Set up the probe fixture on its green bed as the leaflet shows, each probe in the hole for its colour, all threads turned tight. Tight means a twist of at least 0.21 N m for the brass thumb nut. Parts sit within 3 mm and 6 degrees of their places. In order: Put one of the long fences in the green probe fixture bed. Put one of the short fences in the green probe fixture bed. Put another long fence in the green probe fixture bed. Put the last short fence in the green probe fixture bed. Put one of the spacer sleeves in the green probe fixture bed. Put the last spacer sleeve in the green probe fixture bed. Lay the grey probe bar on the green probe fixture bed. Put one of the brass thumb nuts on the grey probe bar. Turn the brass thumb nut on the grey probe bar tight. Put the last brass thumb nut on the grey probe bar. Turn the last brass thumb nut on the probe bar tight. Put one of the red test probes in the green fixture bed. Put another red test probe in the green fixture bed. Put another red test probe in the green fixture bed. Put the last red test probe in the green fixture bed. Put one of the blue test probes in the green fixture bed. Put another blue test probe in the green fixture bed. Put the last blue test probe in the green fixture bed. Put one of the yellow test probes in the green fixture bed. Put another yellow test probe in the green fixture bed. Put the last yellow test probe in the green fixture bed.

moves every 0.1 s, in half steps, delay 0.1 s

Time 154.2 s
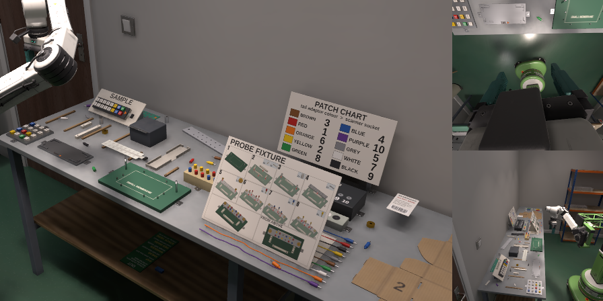C529 R344664677499600501590501456094e379630606

hold
R500494500
R500482500e500484500
R500468500e500466500
R498454500e500454500
R500446498e498452500
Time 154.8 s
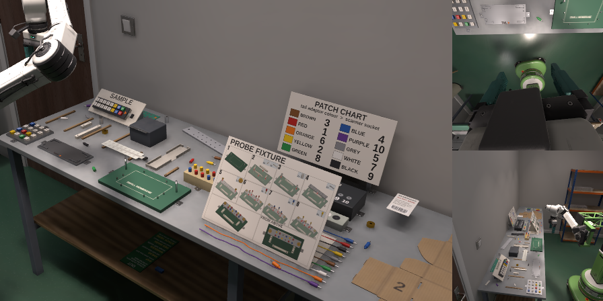C529 R344656677499600501590501456094e378624606

R500450498e498454500
R500456500e500458500
R500458500e500458502
R500456500e500458500
R500458500e500458500
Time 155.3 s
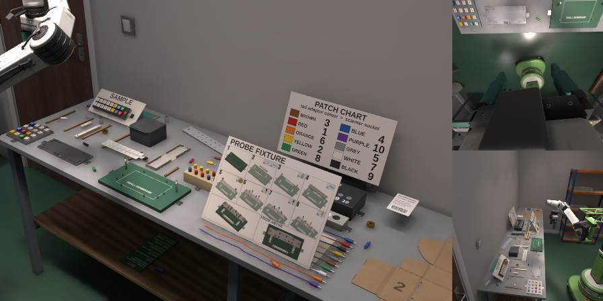C529 R344645677499600501590501456094e378612606

R500464500e502460500
R500474500e504468500
Re502484500
hold
hold
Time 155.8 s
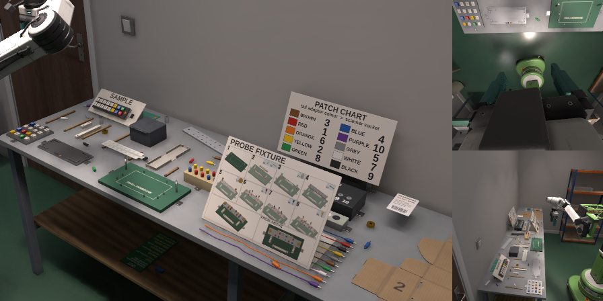C529 R344640677499600501590501456094e379606606

hold
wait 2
R498500500500500502500
R494500498500500504500
R488502498502498508500e502504494
R484502496502498512500e502504488
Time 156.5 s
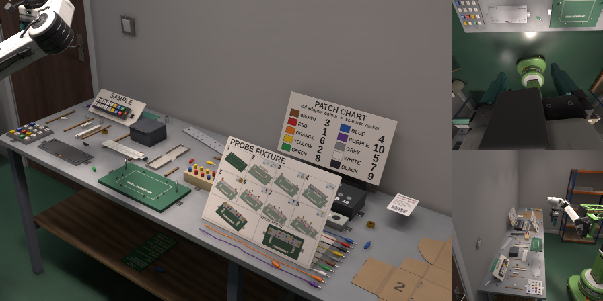C529 R342640676496600501590504457094e379607605

R480504495504498516500e504510484
R474504495503498520500e504512484
R468502495505498524500e507516482
R464498493505498528500e507518478
R460494491507498532500e507520474
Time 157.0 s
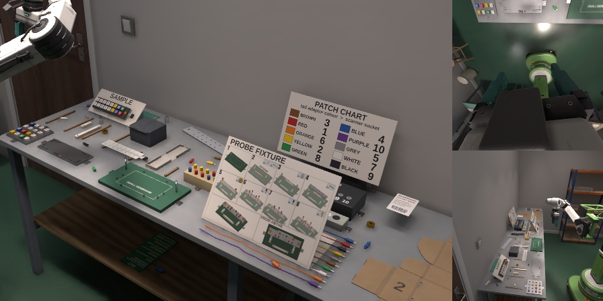C529 R334640675474597505588525459094e380610601

R456490493507498536500e507522472
R454484493509500540500e507526470
R454476495509502544500e507528466
R454466495511504548500e507532464
R456458497512506550500e505534460
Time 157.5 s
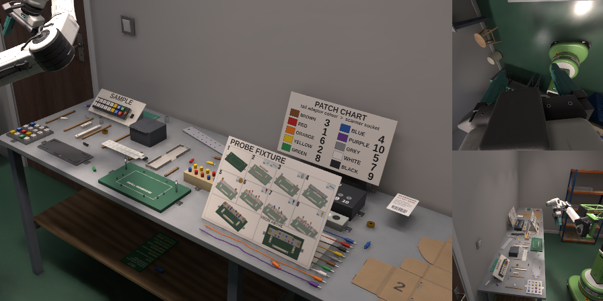C529 R322634673439578513570560462094e382616593

R462448499512510554500e503536456
R470438501512514556500e501538454
R480428503512518558500e501544452
R494420506512520562500e498544450
R510416508512524564500e496550450
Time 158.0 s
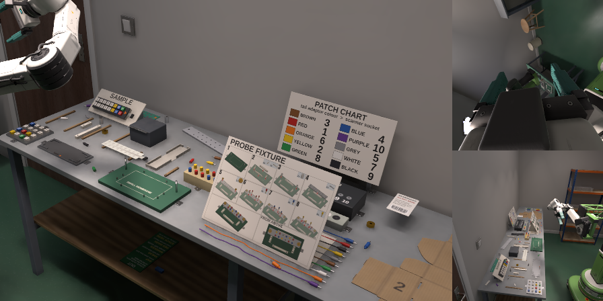C529 R317616674412535531523590463094e382626580

R528414511510528566500e492550448
R546414511506530568500e488546448
R566420510500532568500e486550448
R584428509496532570500e484554445
R602438507492532574500e480552447
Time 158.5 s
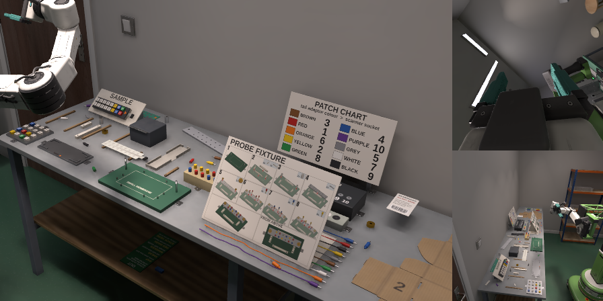C529 R334595677420481557456584467094e379639567

R614454506486530576500e476546449
R624470500482524579500e475550451
R632486494479520581500e473550455
R636502490477514585500e473548459
R637518484477508587500e469544459
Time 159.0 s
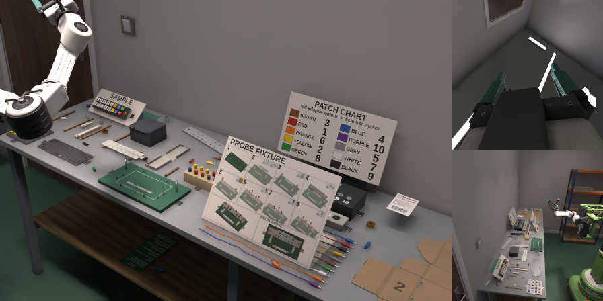C529 R364591676456450574411532469094e372651554

R635534480479502591500e469546463
R631550478479498595500e469546467
R625566478481494599500e469546471
R617582480481490603500e469544473
R609598483483484608500e471546477
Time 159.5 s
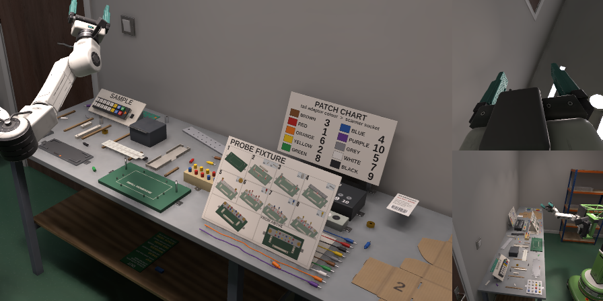C529 R398606671501447585422446467094e364662546

R598614487482478614500e475546483
R586628493482474622500e478542487
R566636500480470623500e484534494
R540636507478470617500e494518502
R524630513473472607500
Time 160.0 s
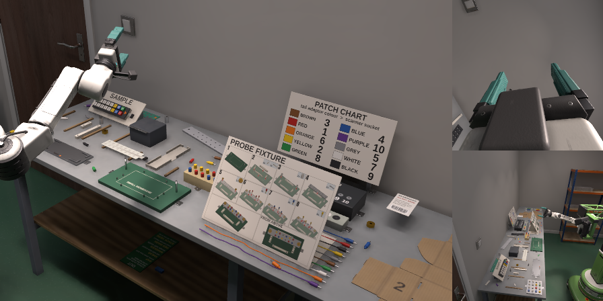C529 R418643671521483596529407477094e360673544

R510622512467476597500e510486504
R502616510463480589500e516474506
R498614504456488579500e520466509
R498610494452494571500e524460513
R501602482448500562500e524456513
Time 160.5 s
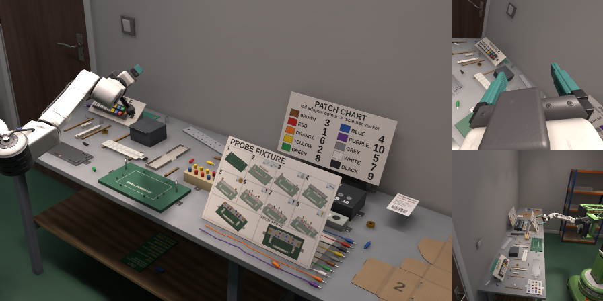C529 R418670672507525597584446508094e364668547

R503596470444504554500e525450517
R507588460442510548500e525448519
R514576450441516540500e525442521
R520564441441522534500e521444519
R522552435443524528500e519448519
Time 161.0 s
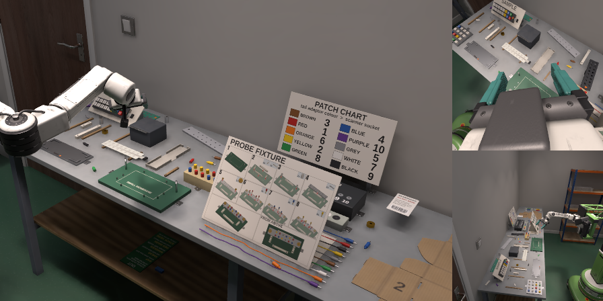C529 R421694659496573568599496511094e370655551

R524540433445526522500e519450523
R524528433449528518500e515448522
R524518433452530513500e513448522
R524510435456530511500e511462520
R524496439460528507500e509458520
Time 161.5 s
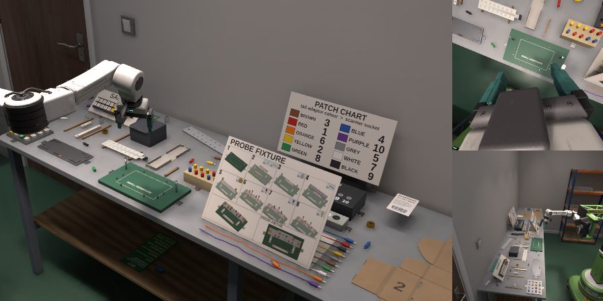C529 R427699643496594535599509486094e373643557

R522496443464526505500e507464518
R518492449468524503500e506470516
R515486456474522499500e506474514
R513488462478518499500e504478512
R511490468482516499500e504484510
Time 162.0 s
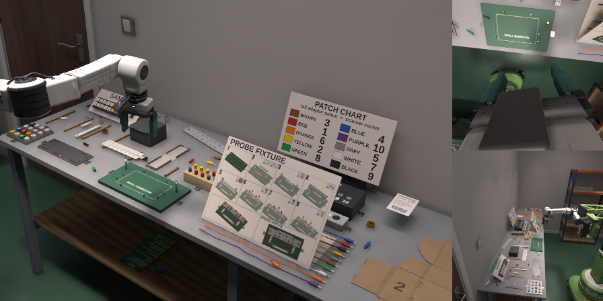C529 R432697630499600509593504463094e375635561

R509490474484512500500
R504492484488508500500
R502494492494506500500
hold
hold
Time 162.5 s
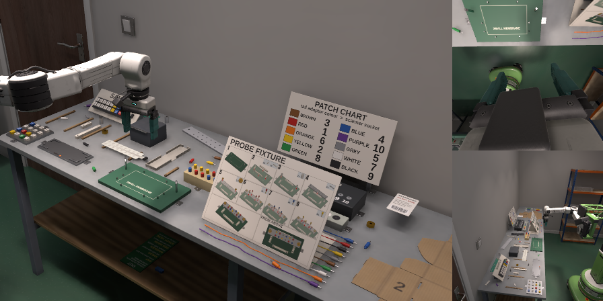C529 R433695626500600500590500456094e375632562

hold
E505503
E523513
E553529
E587548
E616564
E636575
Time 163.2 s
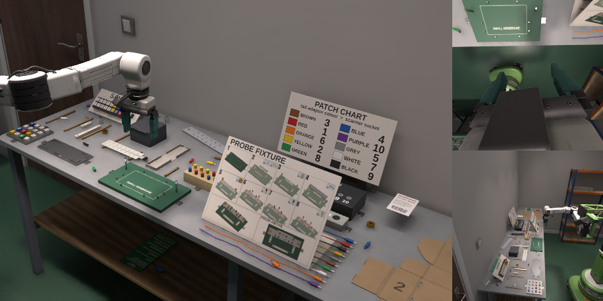C529 R433695626500600500590500456094e375632562

E643579
E636576
E617565
E586548
E551528
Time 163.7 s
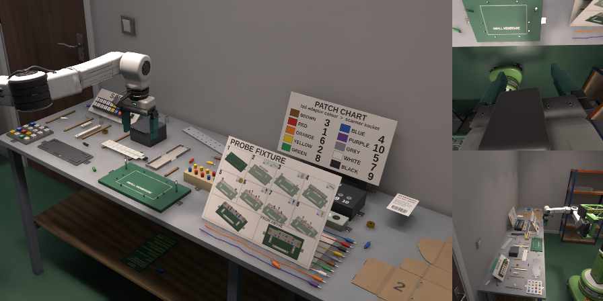C529 R433695626500600500590500456094e375632562

hold
hold
hold
hold
hold
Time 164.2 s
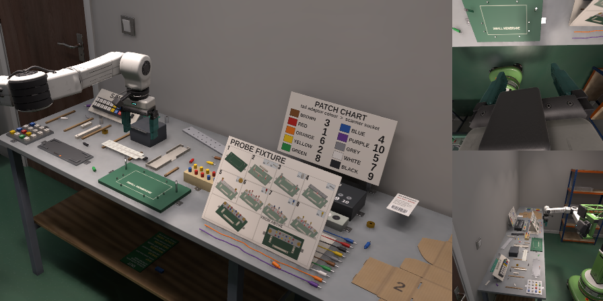C529 R433695626500600500590500456094e375632562

hold
R499488498
R499478498
R500474500
R501480502
R500488500
hold
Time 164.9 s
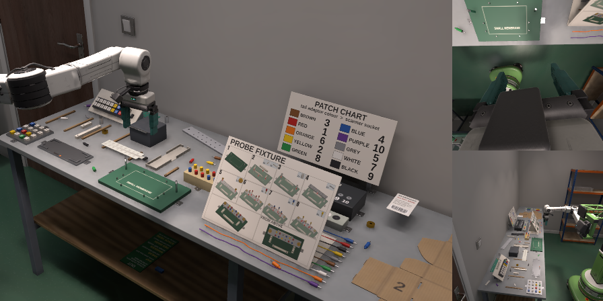C529 R433691626500600500590500456094e375630562

hold
hold
B501500500
B505498499
B510496497
B515494495
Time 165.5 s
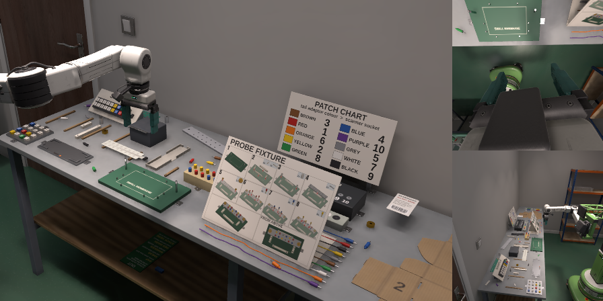C529 R435691626500600500590500456094e377630563

B520492493
B524490492
B528488491
R500500500 B532486490
B536485488
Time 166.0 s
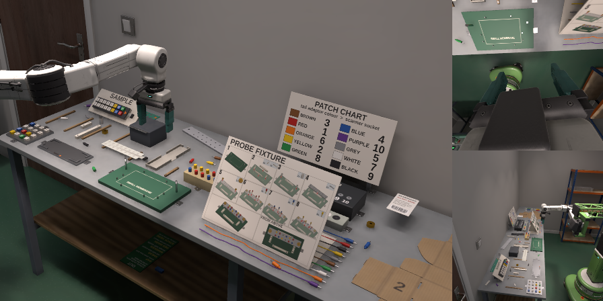C529 R449691631500600500588500453094e389630570

B538484487
B540483487
B541482487
B542482486
B543482486
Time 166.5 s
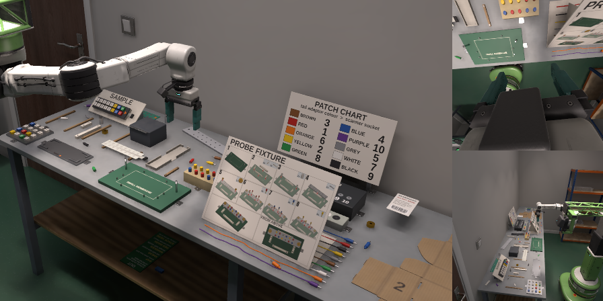C529 R475691637500600500585500448094e409630579

B543482487
B541483487
B539484487
B537485488
B534485489
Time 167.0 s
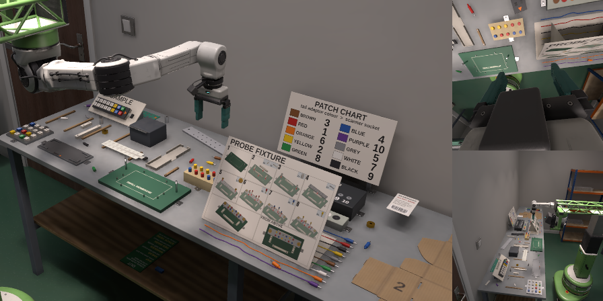C529 R495691642500600500583501444094e429630587

B530487490
B526489491
B522491493
B518493495
B513495496
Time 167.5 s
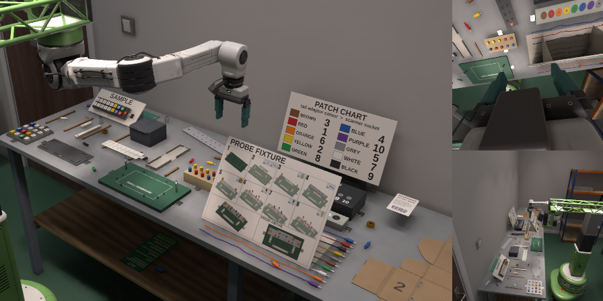C529 R510691644500600500581501442094e441630591

B508497497
hold
hold
hold
hold
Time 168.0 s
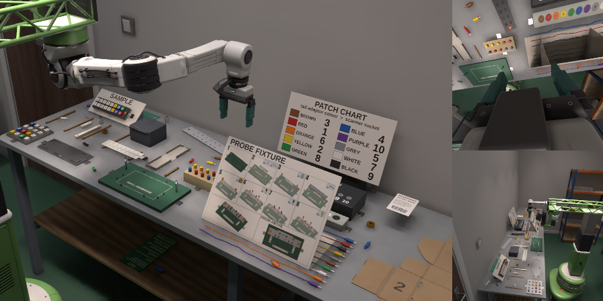C529 R511691644500600500581500441094e443630592

R502516523500500500460
R505532551500500500460
R506552580500500500460
R508562596500500500460e548532556
R509568605500500500460e550534565
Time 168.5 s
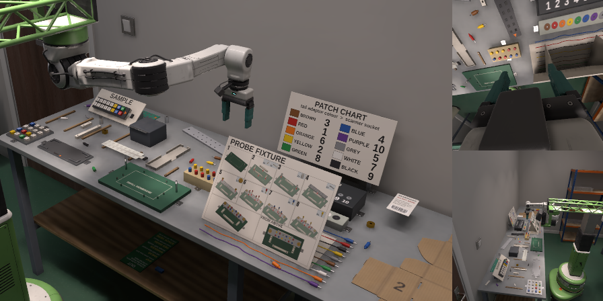C529 R513701659499600500581501441073e451636600

R510568606500500500460e546536570
R509570605502500499467e543540573
R510570606
R510568606
R510568606
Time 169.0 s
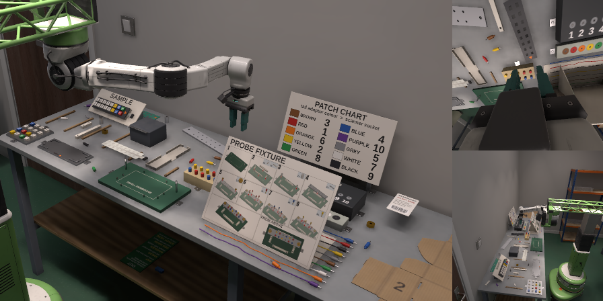C529 R515719687499600500581501441031e462647621

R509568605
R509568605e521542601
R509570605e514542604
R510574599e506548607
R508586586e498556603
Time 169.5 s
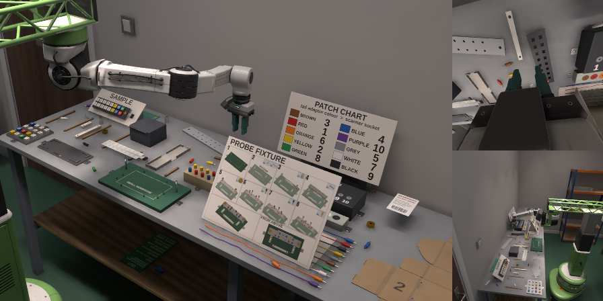C529 R518738715499600500581501441031e467660648

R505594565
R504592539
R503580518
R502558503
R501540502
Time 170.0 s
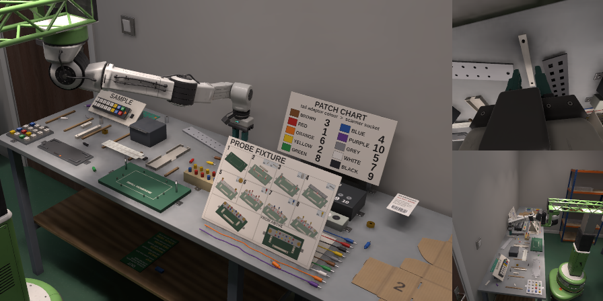C529 R518761725499600500581501441031e463674664

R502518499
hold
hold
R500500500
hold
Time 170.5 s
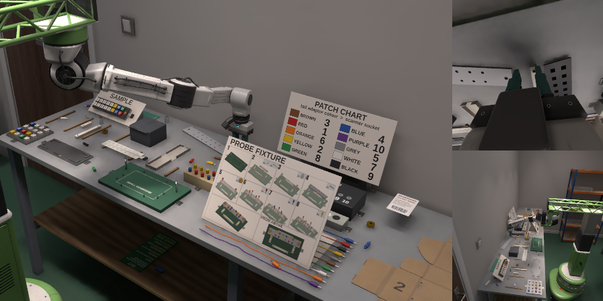C529 R518763724500600500581501441031e463675665

hold
hold
R500474500500500500497e508478494
R498446497
R494418485
R484412467
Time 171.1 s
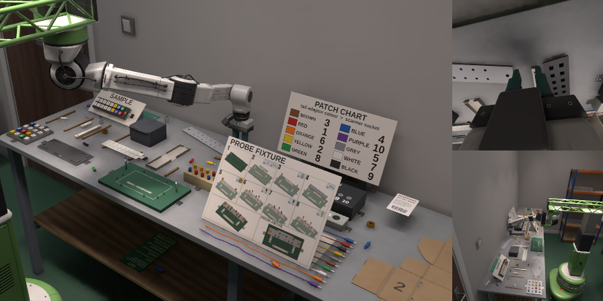C529 R518755724500600501581500441031e465669660

R471434437500498500500e512454405
R459474413e501472386
R459524416e492502404
R467558435
R481574464
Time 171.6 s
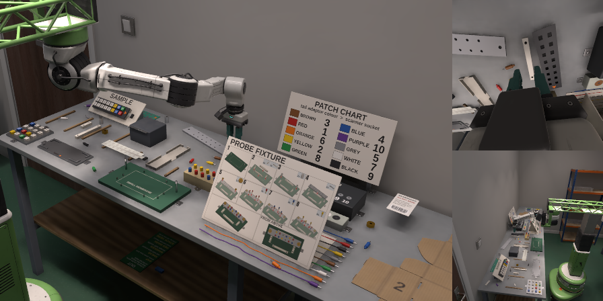C529 R510748707500600501582500442028e465665636

R493570487
R499552498
R500534500
R500516500
hold
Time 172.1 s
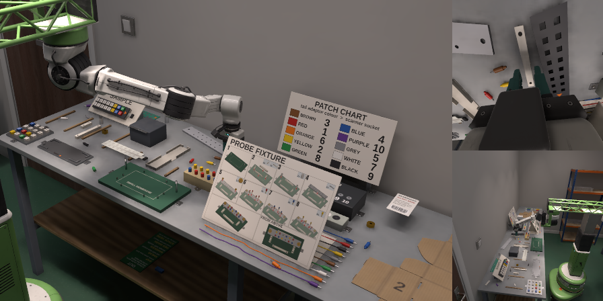C529 R509763704500600500582500442028e463673637

hold
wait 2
R499504498
R499508498
R499518498e501504509
R500526500
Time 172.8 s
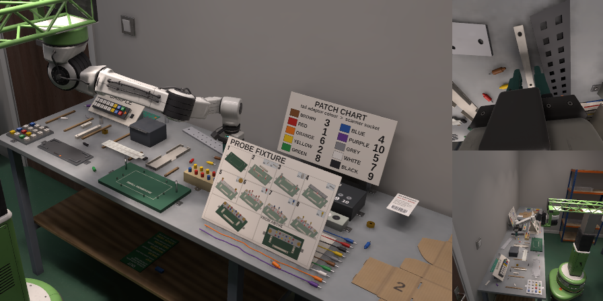C529 R509765704500600500582500442028e463674638

R500526500
R500520500
R500510500
hold
hold
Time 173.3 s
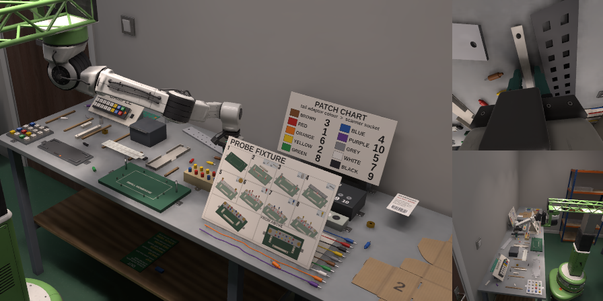C529 R509769704500600500582500442028e463676639

hold
R500500500498500501479
hold
hold
hold
hold
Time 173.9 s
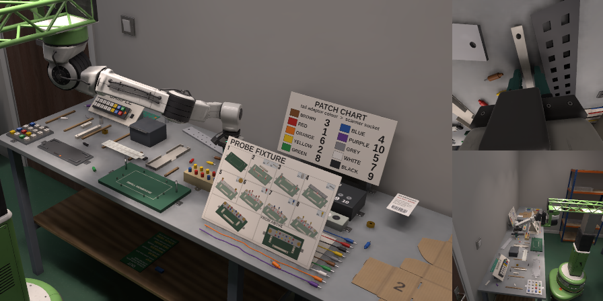C529 R509769704499600500582500442023e463676640

hold
hold
hold
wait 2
R500480500
R500458500
